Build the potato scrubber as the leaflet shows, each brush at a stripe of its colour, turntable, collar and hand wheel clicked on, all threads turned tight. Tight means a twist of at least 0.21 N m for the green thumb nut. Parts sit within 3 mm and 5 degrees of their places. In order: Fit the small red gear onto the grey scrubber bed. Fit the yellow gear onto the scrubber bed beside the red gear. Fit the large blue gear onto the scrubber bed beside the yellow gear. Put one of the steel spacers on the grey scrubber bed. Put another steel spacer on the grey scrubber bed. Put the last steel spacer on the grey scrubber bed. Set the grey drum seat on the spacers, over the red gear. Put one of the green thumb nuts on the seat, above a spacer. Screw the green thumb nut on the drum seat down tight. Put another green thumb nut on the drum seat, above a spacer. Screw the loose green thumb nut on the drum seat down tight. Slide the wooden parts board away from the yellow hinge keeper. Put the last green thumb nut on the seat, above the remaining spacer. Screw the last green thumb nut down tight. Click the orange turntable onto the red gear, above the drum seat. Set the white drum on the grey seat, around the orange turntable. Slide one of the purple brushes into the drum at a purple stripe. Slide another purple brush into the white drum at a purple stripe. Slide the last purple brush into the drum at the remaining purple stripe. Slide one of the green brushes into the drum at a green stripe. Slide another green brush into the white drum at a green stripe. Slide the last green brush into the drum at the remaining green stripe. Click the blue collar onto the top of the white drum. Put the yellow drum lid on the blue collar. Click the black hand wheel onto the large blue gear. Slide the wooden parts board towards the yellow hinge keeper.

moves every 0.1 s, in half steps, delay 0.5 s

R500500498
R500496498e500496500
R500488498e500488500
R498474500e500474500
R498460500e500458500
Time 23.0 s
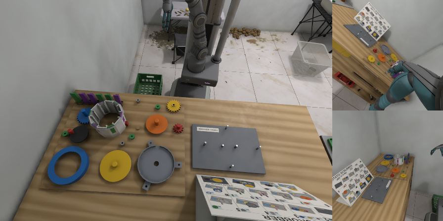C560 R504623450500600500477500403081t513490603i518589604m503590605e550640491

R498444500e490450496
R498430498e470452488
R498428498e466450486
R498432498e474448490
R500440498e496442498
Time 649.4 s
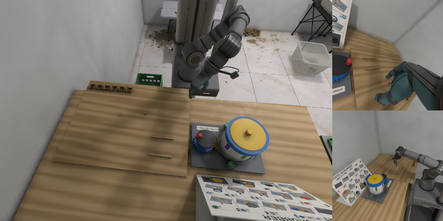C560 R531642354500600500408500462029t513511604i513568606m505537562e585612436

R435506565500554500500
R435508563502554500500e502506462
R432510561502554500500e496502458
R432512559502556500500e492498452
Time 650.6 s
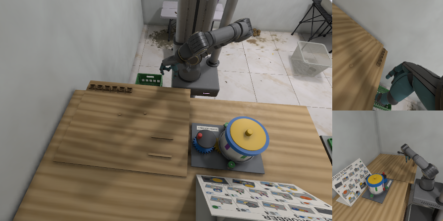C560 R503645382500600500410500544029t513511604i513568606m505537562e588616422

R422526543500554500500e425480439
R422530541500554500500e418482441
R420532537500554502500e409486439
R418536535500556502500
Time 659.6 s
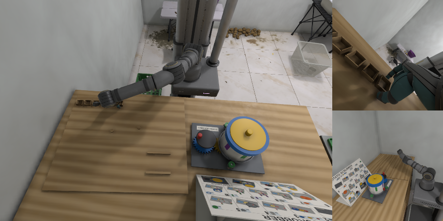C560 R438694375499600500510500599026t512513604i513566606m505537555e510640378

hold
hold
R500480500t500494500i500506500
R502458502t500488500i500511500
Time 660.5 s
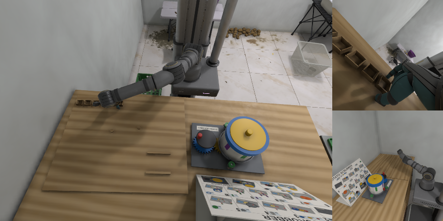C560 R438693375499600500510500599034t512508604i513571605m505537562e510639379

R582448547
R574458543
R560468536502500498500
R538480522
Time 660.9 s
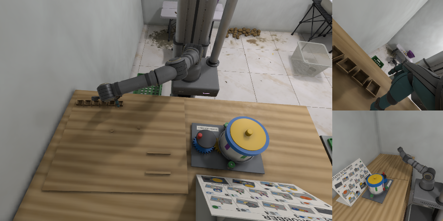C560 R440683377499600500510500599054t512494604i512585605m505537562e514633379

R520488512
hold
hold
hold
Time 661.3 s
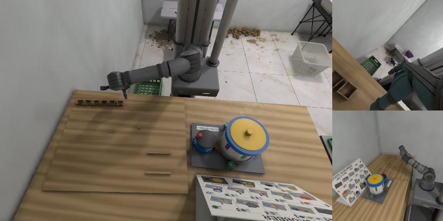C560 R452674383499600499510501599055t512493604i512585605m505537562e528624379

hold
hold
hold
hold
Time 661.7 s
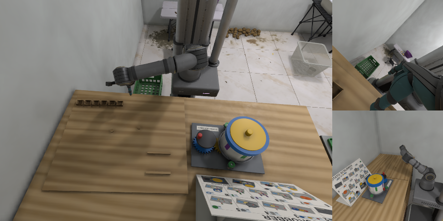C560 R457672386500600500510500599055t512493604i512585605m505537562e533621381

hold
hold
hold
hold
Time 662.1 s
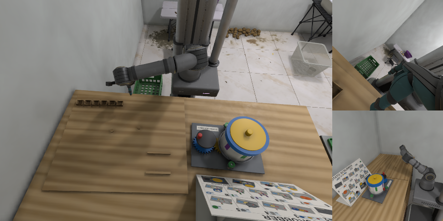C560 R457672386500600500510500599055t512493604i512585605m505537562e533621381

hold
hold
hold
hold
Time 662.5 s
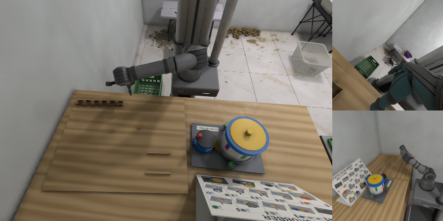C560 R457672386500600500510500599055t512493604i512585605m505537562e533621381

done
